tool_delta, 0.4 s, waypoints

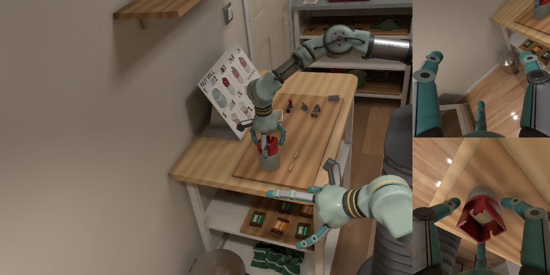R 64 878 1109, 0 100 0, 27 0 96, 84, tips 0 -51 146, 43 24 146, -43 25 146. L 85 704 636, -69 52 50, 63 9 77, 142, tips 0 82 147, 71 -41 147, -71 -41 147. Base. Camera 986, -11 58 81, 98 18 0

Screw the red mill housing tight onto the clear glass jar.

R501501501500499406502t500500500i501501500m499500500 L500500501500500500500 B500500500
